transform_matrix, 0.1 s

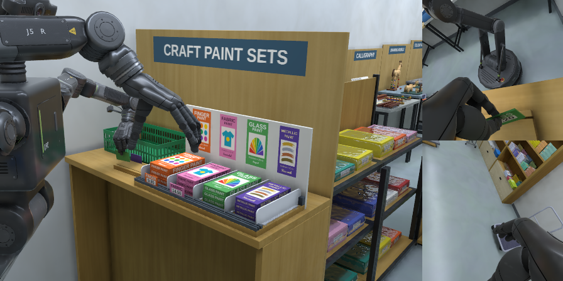R 382 -325 405, 0 0 -100, 100 0 0, 96, tips 15 -12 123, 21 106 124, 4 106 125, -13 107 122, -28 104 102. L 156 676 87, 6 14 -99, 35 93 15, 0, tips 15 -38 124, 17 -51 125, 6 -45 62, -10 -43 56, -22 -42 51. Base. Camera 415 -1066 613, 8 96 -26, 100 -7 2
right matrix: 0.000 1.000 0.001 0.382 1.000 0.000 0.000 -0.325 0.000 0.001 -1.000 0.405; gripper: 0.096; thumb: 0.015 -0.012 0.123; index: 0.021 0.106 0.124; middle: 0.004 0.106 0.125; ring: -0.013 0.107 0.122; little: -0.028 0.104 0.102
left matrix: -0.936 0.347 0.055 0.156 0.352 0.926 0.137 0.676 -0.004 0.147 -0.989 0.087; gripper: 0.000; thumb: 0.015 -0.038 0.124; index: 0.017 -0.051 0.125; middle: 0.006 -0.045 0.062; ring: -0.010 -0.043 0.056; little: -0.022 -0.042 0.051
base: 0.000 0.000 0.000

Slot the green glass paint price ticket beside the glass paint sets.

right matrix: 0.000 1.000 0.000 0.382 1.000 0.000 0.002 -0.325 0.002 0.000 -1.000 0.405
left matrix: -0.936 0.347 0.055 0.157 0.351 0.926 0.137 0.676 -0.004 0.148 -0.989 0.107; thumb: 0.017 -0.049 0.120; index: 0.018 -0.041 0.121; middle: 0.006 -0.045 0.063; ring: -0.010 -0.043 0.055
